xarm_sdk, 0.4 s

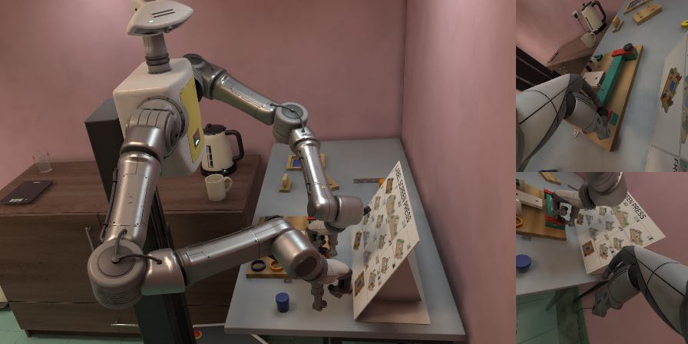R 465 -441 151, 0 0 -100, 74 67 0, 17, tips 16 27 122, 17 75 123, 7 47 80, -11 43 71. L 479 -132 57, 0 0 -100, 64 -77 0, 8, tips 17 -35 122, 18 -69 124, 7 -48 68, -11 -46 60. Base. Camera 399 -1259 922, -7 89 -45, 99 3 -11
right.set_servo_cartesian([464.7, -441.3, 151.3, -179.9, 0.2, 132.3])
right.set_gripper_position(141)
right.move_thumb(15.9, 27.4, 121.8)
right.move_index(17.3, 74.6, 123.2)
right.move_middle(6.9, 46.9, 79.9)
right.move_ring(-10.7, 43.4, 71.2)
left.set_servo_cartesian([479.1, -131.9, 57.3, -179.9, -0.1, 39.8])
left.set_gripper_position(65)
left.move_thumb(17.1, -34.7, 121.7)
left.move_index(17.9, -69.4, 123.8)
left.move_middle(7.2, -48.2, 67.8)
left.move_ring(-10.7, -46.3, 60.0)
base.move(0.0, 0.0, 0.0)

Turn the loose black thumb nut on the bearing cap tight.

right.set_servo_cartesian([464.7, -441.7, 151.2, -179.9, 0.2, 132.3])
right.move_thumb(16.5, 28.0, 121.8)
right.move_index(16.9, 74.6, 123.2)
right.move_middle(6.9, 46.9, 80.0)
right.move_ring(-10.7, 43.4, 70.8)
left.set_servo_cartesian([479.5, -132.9, 59.7, -179.8, -0.1, 45.2])
left.set_gripper_position(58)
left.move_thumb(17.1, -34.2, 122.2)
left.move_index(17.9, -69.6, 123.8)
left.move_middle(7.2, -48.0, 68.1)
left.move_ring(-10.7, -46.1, 60.2)
